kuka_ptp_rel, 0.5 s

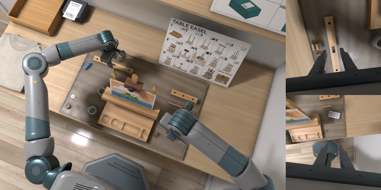R joints 130 41 -89 117 -51 100 91, 424 -180 366, 0 0 -100, -20 -98 0, 34. L joints 102 36 -112 80 102 -77 -45, 704 279 65, 0 0 -100, -100 -7 0, 47. Torso joints 613. Camera 235 -135 1455, 25 12 -96, 43 -90 0

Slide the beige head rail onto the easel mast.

R: PTP_REL {A1 -0.06, A2 0.01, A3 -0.02, A4 0.06, A5 -0.06, A6 -0.05, A7 0.01}
L: PTP_REL {A1 -1.11, A2 -0.34, A3 -1.48, A4 -0.18, A5 -0.30, A6 2.27, A7 0.00}
